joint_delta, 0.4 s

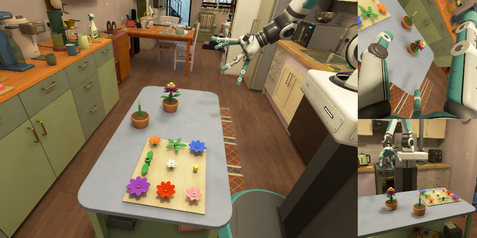R joints 48 7 146 101 39 -54, 444 -207 296, 78 7 -62, 9 -100 0, 158, tips 0 -87 147, 111 -36 131, 51 70 147, -51 70 147, -111 -36 131. Torso joints 752. Base. Camera 449 639 546, 17 -81 -57, -97 -24 6

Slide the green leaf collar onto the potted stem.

R463488498483470514471t500513500i502500498m490486500r511486500l498500498
